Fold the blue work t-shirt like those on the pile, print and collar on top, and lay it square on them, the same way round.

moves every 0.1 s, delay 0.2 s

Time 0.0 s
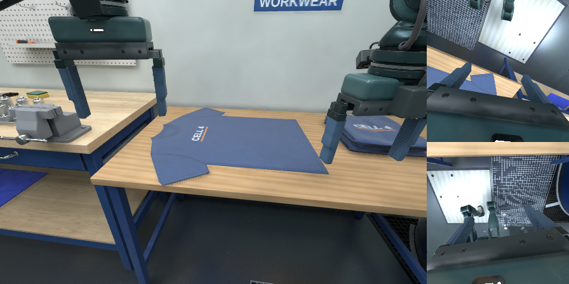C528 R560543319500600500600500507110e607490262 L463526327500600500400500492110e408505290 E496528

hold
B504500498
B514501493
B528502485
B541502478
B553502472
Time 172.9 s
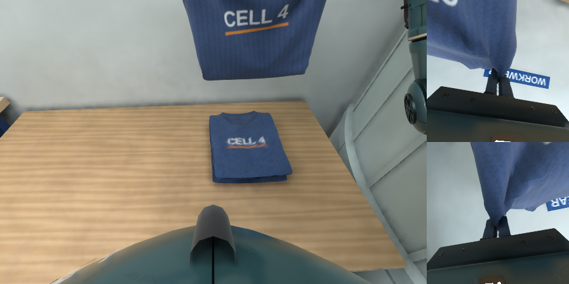C548 R558511401494551586400500494005e585539310 L484511396496551586400500495006e430491300 E500548

R489478493501500500500 L486477493501499501500
R489478493501500499500 L485477493
R488478493501500499500 L484477492501500500500e489490489
R486477492502501500500 L483477492
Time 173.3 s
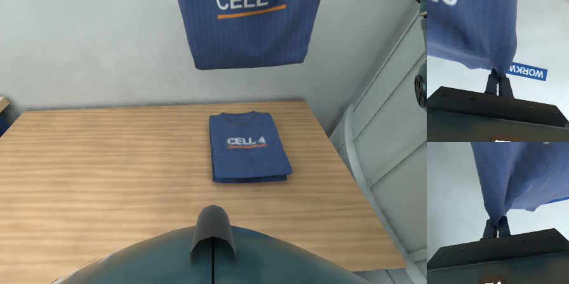C548 R554501398495550587400500494005e583533311 L479501393495549587400500495006e426488297 E500548

R486478491e497480499 L482478492501499500500
R486479491501500500500 L483478492502499500500
R487478492501500500500 L482478491
R486480492 L482479491
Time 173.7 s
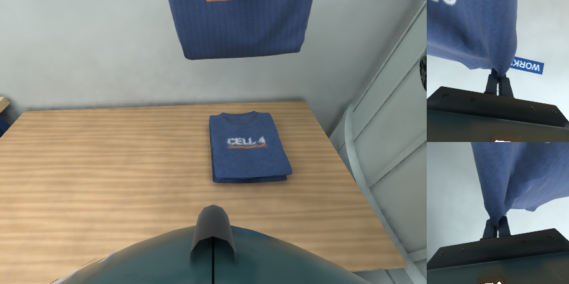C548 R548493395495548588400500494005e580528311 L473494390495548587400500494006e423485294 E500548

R491487495 L487487495
hold
hold
hold
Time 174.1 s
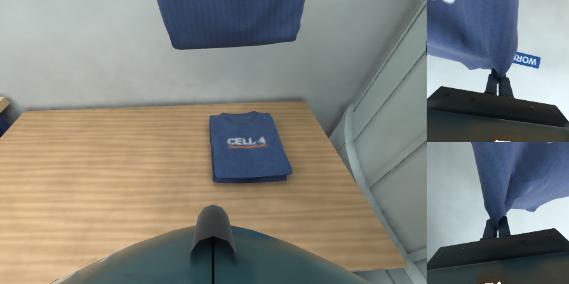C548 R543487392494547588400500494005e577521311 L468487388496547588400500495006e419483290 E500548

hold
hold
hold
hold
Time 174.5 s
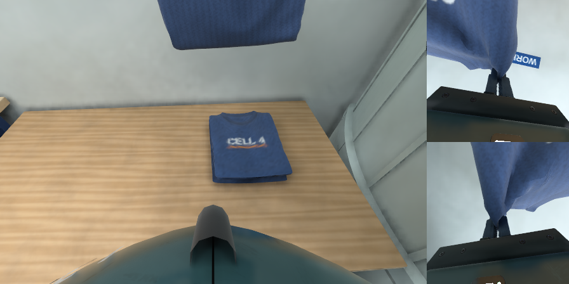C548 R543487392494547588400500494005e577521311 L468487388495547588400500495006e419483290 E500548

R502501500
hold
hold
hold
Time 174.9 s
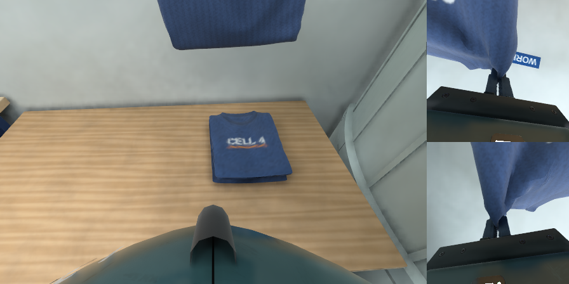C548 R543487392494547588400500494005e577521311 L468487388495547588400500495006e419483290 E500548

hold
hold
hold
hold
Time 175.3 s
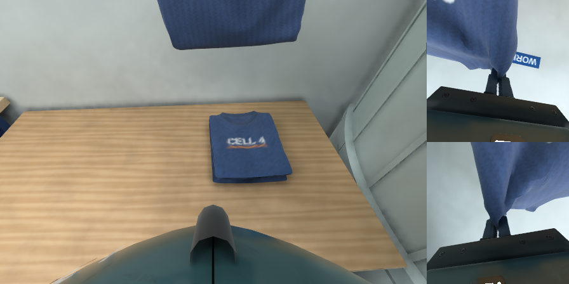C548 R543487392494547588400500494005e577521311 L468487388495547588400500495006e419483290 E500548

hold
R498504500500499497500 L495503493500499497500
R494506500500498495500 L492506486499498494500
R491508500499497494500 L489507483498498492500
R490508500499497493500 L489507483497498491500
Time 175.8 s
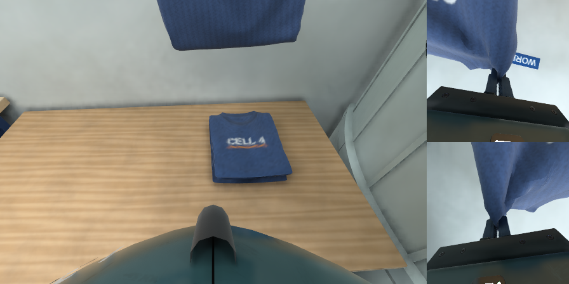C548 R542488392494547588400503492005e577522311 L467488385497547588400504494006e415483289 E500548

R491509500499497493500 L491508483497498491500
R492509500499497494500 L492509483498497491500
R492509500499497494500 L492509483498497491500
R491510500499497494500 L492509482497498491500
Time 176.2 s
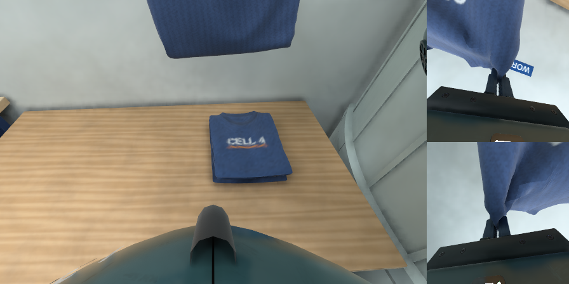C548 R538491392494549587401511487005e576522312 L464491378501550586402517491006e408485285 E500548

R490510500499497494500 L492509482497498491500
R490511500499497494500 L493510483498498491500
R491511500499497493500 L494510483498498491500
R491512500499497493500 L494510483497498491500
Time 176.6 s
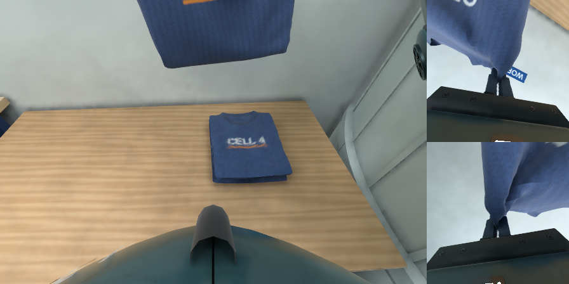C548 R534495392494551586403519482005e575523312 L461495371505553585405529488006e400487282 E500548

R490512500499497494500 L495510482497497491500e486504489
R490512500499497494500 L496511482497497491500
R491511500499497494500 L497511483497498491500
R490512500499497494500 L498511483497498491500
